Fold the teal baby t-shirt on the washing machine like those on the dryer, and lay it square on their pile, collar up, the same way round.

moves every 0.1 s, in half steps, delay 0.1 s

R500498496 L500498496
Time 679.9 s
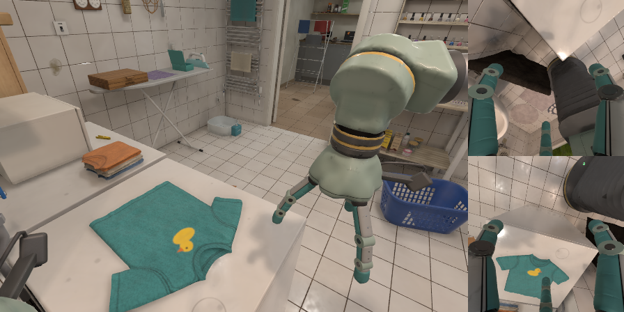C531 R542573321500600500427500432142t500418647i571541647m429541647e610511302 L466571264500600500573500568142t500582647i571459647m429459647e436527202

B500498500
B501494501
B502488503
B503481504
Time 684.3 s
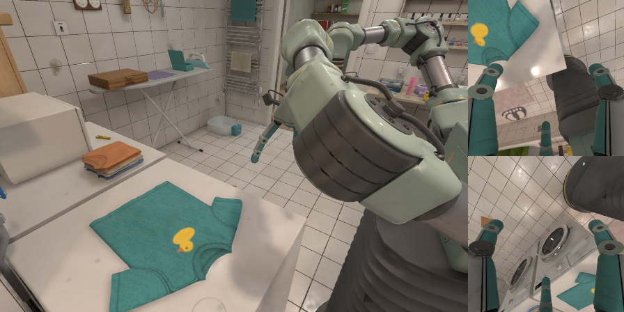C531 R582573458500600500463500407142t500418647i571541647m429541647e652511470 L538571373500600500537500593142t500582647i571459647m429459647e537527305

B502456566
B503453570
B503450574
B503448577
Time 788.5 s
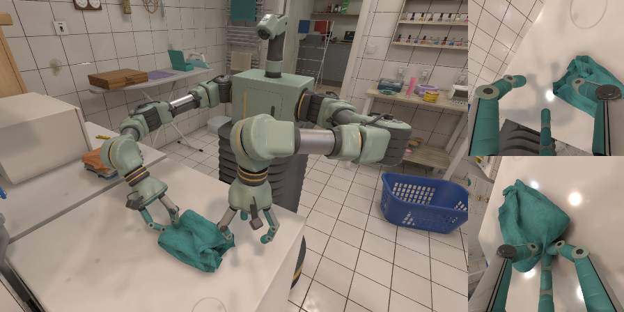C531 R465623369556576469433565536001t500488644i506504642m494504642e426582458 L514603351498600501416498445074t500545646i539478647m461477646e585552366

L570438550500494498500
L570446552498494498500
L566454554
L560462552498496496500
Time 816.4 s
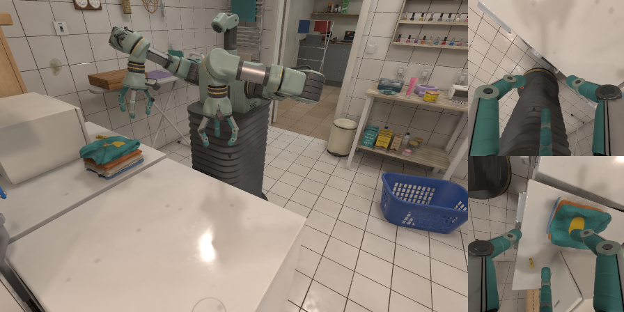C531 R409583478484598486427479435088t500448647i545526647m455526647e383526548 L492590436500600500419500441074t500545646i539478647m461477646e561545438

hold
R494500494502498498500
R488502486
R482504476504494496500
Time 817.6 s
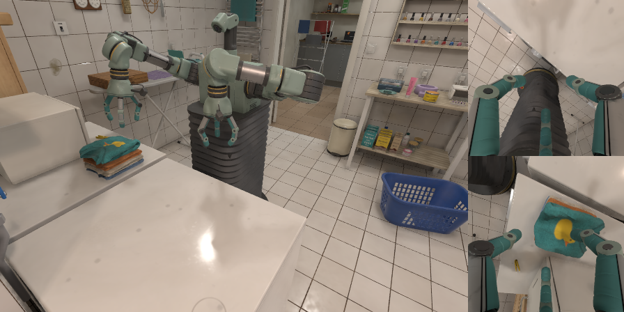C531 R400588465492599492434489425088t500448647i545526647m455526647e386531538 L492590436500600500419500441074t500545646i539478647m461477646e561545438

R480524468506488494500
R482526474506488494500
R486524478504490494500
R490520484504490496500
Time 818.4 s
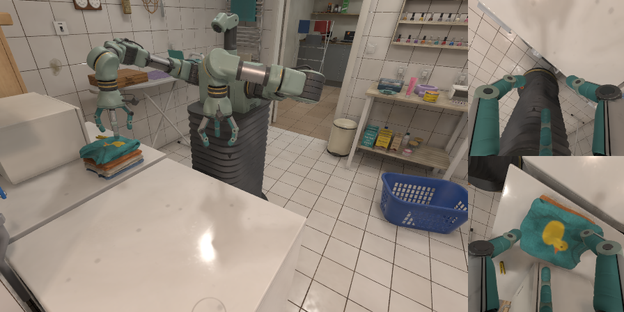C531 R396594458497600496441495419088t500448647i545526647m455526647e389536531 L492590435500600500419500441074t500545646i539478647m461477646e561545438

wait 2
R500498498500504500500
R498498492500508500500t500499500i501500500m499501500
R496498484500514498500
R494498480500520498500t500498500i502501500
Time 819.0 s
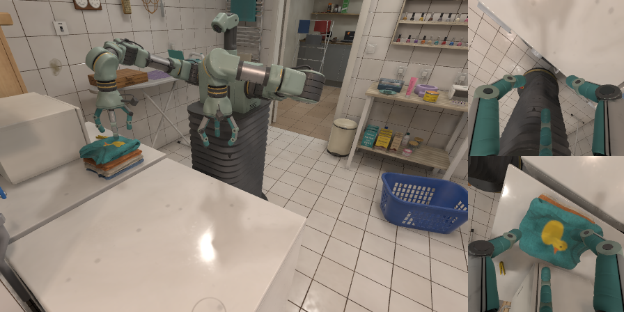C531 R396594457497600497439496421089t500447647i546526647m454526647e390536529 L492590436500600500419500441074t500545646i539478647m461477646e561545438

R494500478502526498500m499501500
R492500476502530498500i502501500m498501500
R492504476502532498500
R494506478500534498500t500498500i501501500m498501500
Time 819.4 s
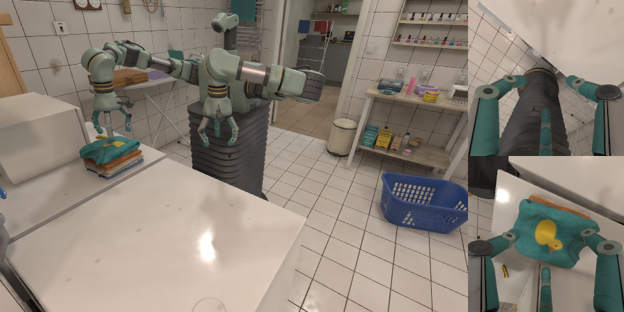C531 R395595452498600498428497431093t500446647i547527647m453527647e393538525 L492590435500600500419500441074t500545646i539478647m461477646e561545438

R494510482500534498500i501501500
R496512486502532498500i501501500
R496514490502530498500i501501500
R498514494502528498500t500499500i501501500m499501500
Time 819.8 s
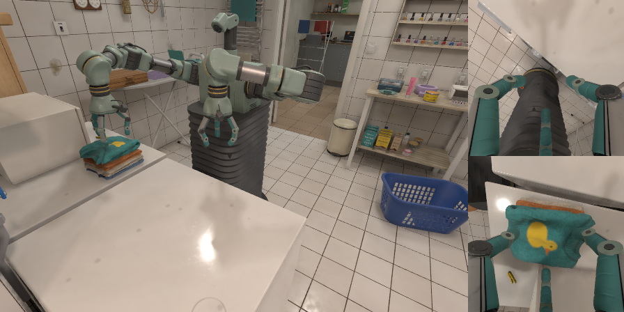C531 R394596450499600499418499443095t500444647i548528647m452528647e396540521 L492590435500600500419500441074t500545646i539478647m461477646e561545438

R498514496500524498500
R498512500500518500500
R500508502500512500500
hold
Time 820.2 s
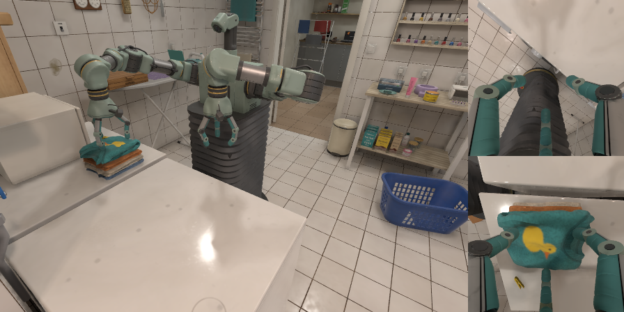C531 R394599449500600500411500454097t500443647i549528647m451528647e396542520 L492590435500600500419500441074t500545646i539478647m461477646e561545438

hold
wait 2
R500500504
R500504504
R500508504
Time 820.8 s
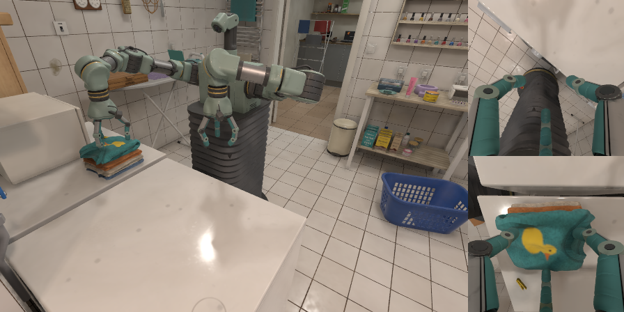C531 R394599448500600500410500456097t500443647i549528647m451529647e396542520 L492590435500600500419500441074t500545646i539478647m461477646e561545438

R500512504
R500514504
R500514504
R500514504
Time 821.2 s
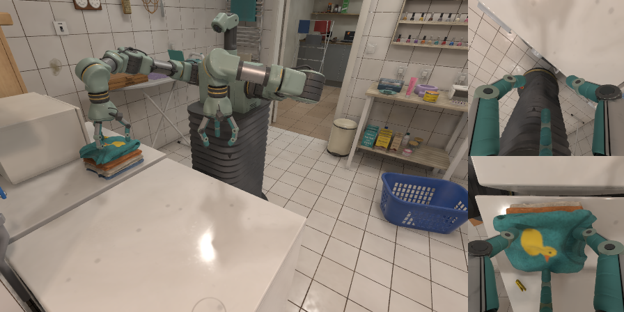C531 R394601448500600500410500455097t500443647i549528647m451529647e396543520 L492590435500600500419500441074t500545646i539478647m461477646e561545438

R500514504
R500514504
R500514504
R500514504
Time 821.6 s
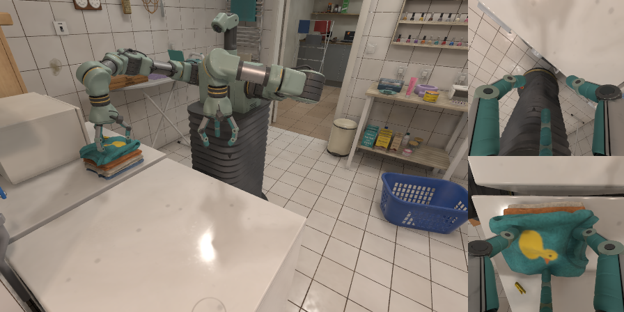C531 R394604448500600500410500456097t500443647i549528647m451529647e395545520 L492590435500600500419500441074t500545646i539478647m461477646e561545438

R500514504
R500514504
R500514504
R500514504
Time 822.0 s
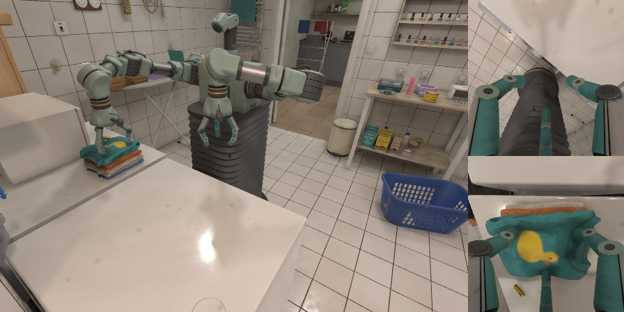C531 R394606448500600500410500456097t500443647i549528647m451529647e395546520 L492590435500600500419500441074t500545646i539478647m461477646e561545438

R500516504i501500500
R500516504
R500516504t500500499
R500516504
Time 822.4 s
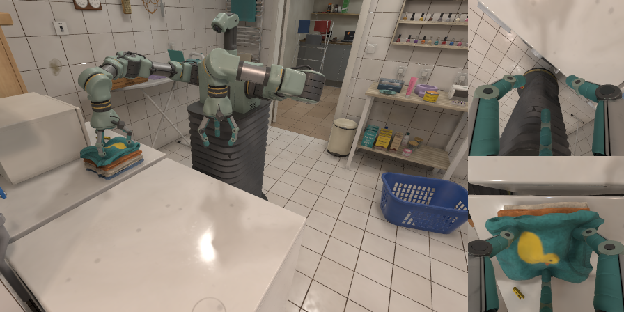C531 R394609448500600500410500456097t500444647i549528647m451529647e394547520 L492590436500600500419500441074t500545646i539478647m461477646e561545438

R500516504i501500499m499499499
Rt500499500
R500502504
R500494504m499500500
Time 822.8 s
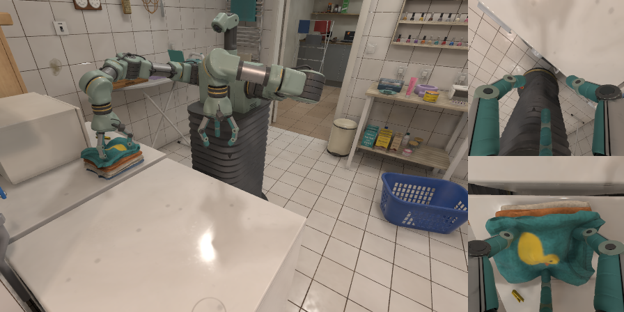C531 R394611448500600500410500456097t500443646i549528646m451528646e394548520 L492590436500600500419500441074t500545646i539478647m461477646e561545438

R502488504
R502484504
R502482504i501501501
R500482504
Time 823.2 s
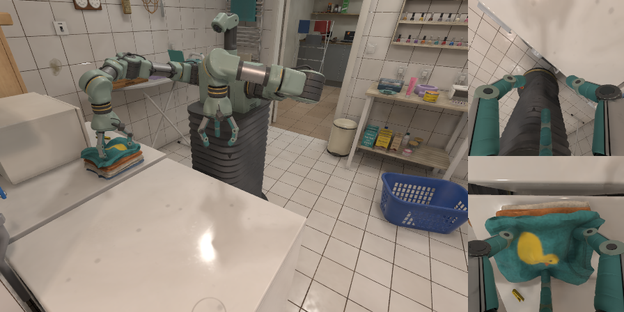C531 R394609449500600500410500456098t500443646i549528646m451528646e394547520 L492590435500600500419500441074t500545646i539478647m461477646e561545438

R500482504i501501501m499501501
R500480504
R500480504i499500500m501500500
R500480504i499499500
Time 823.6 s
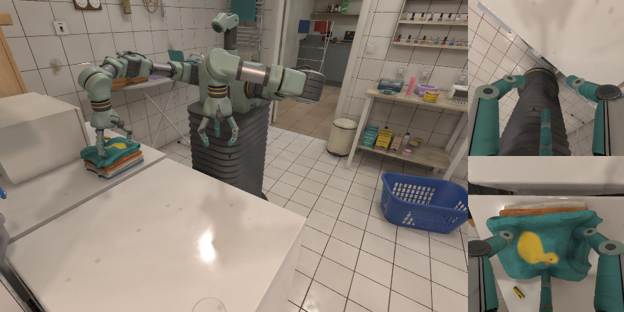C531 R394606449500600500410500456100t500443646i550529647m450529647e395546520 L492590435500600500419500441074t500545646i539478647m461477646e561545438

R500482504t500503500i497498500m503498500
R500482504t500501500i499499500m501500500
R500482504m500501500
R500480504t500499500m499501500
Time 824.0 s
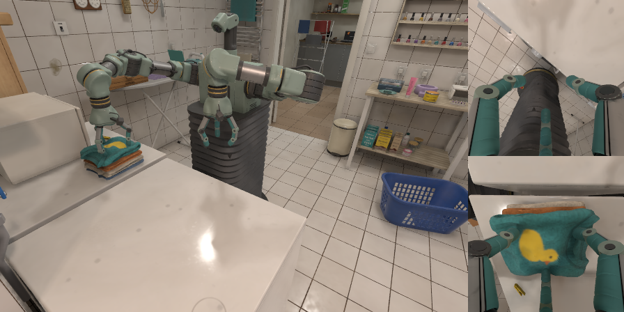C531 R394604449500600500410500455096t500444646i549528647m452528647e395544520 L492590435500600500419500441074t500545646i539478647m461477646e561545438

R500480504
R502482504
R502482504
R500482504
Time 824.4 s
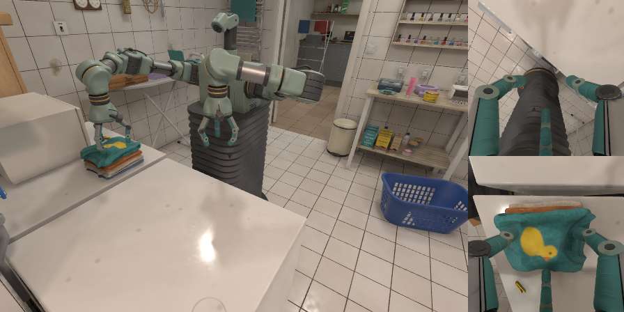C531 R394601449500600500410500455097t500443646i549528647m451529647e396543520 L492590435500600500419500441074t500545646i539478647m461477646e561545438

R500482504
R500482504
R500482504
R500482504
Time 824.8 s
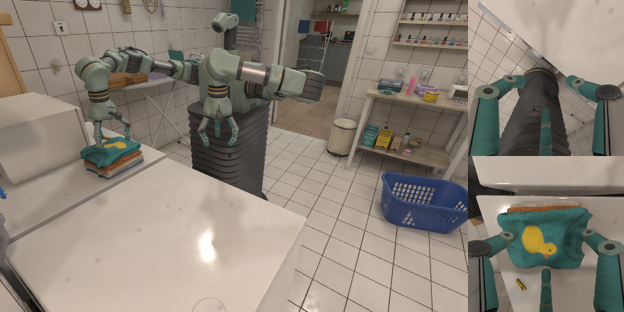C531 R394599449500600500410500456097t500443646i549528647m451529647e397542520 L492590435500600500419500441074t500545646i539478647m461477646e561545438

R500482504
R500482504
R500482504
R500482504
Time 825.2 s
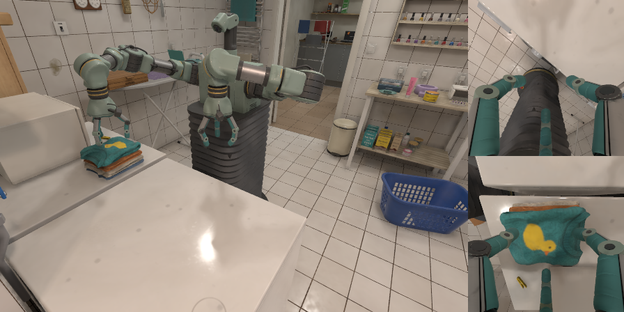C531 R394597448500600500410500455097t500443646i549528647m451529647e397540520 L492590435500600500419500441074t500545646i539478647m461477646e561545438

R502482504
R502484504
hold
R500492504
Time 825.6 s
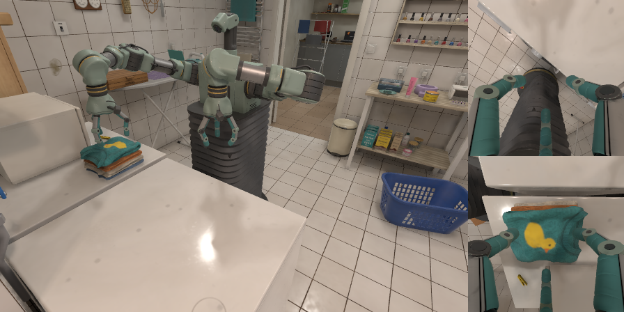C531 R394594448500600500410500455097t500443646i549528647m451529647e398539519 L492590435500600500419500441074t500545646i539478647m461477646e561545438

hold
hold
hold
R502492508t500499500i501501500m499500500
R504486514500502500500t500497500i503502500m498501500
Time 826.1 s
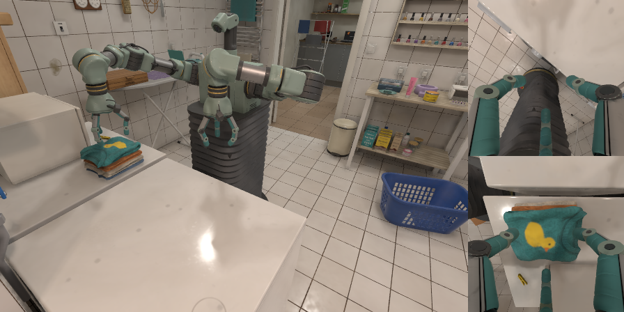C531 R394594448500600500410500455097t500443646i549528647m451529647e398539519 L492590435500600500419500441074t500545646i539478647m461477646e561545438

R508480520500504500500
R512476526t500496500i503502500m497502500
R516474532500506500500t500498500e482492524
R520470540500506500500t500497500i503501500m497502500e478486532
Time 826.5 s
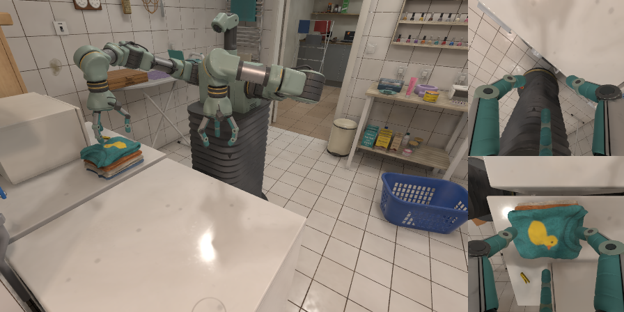C531 R395591451500600500410500457104t500439646i552530647m448530647e396536522 L492590435500600500419500441074t500545646i539478647m461477646e561545438

R524470548498508500500t500497500i503501500m497501500
R528470554500508500500i503502500m497501500
R534472564500508498500t500496500i503502500m496502500
R536472570500510498500
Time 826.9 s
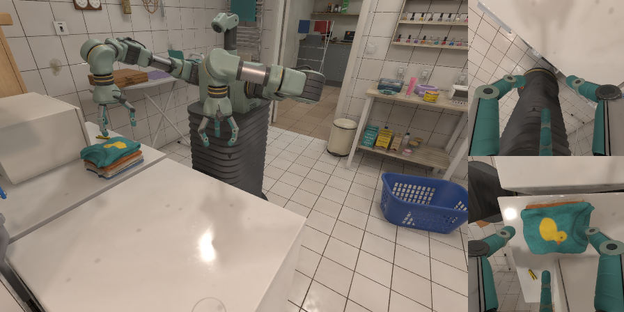C531 R399587459500600500408499461111t500436646i555532647m445531647e392533529 L492590436500600500419500441074t500545646i539478647m461477646e561545438

R542476580500510498500t500496500i504502500m496503500
R546478586500510500500m498502500
R550482592500510500500t500495500i505503500m496503500
R552486596500510500500t500497500i502502500m498501500
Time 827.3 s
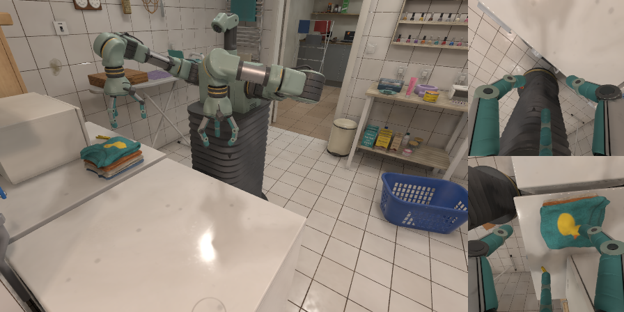C531 R406583471500600499406500466120t500432647i559534647m442534647e386530539 L492590436500600500419500441074t500545646i539478647m461477646e561545438

R554490600500510500500t500495500i505503500m495502500
R556494602502510498500t500498500i502501500m497501500
R556498602502510498500t500495500i505503500m495503500
R556500602502510498500t500497500i502501500m497502500
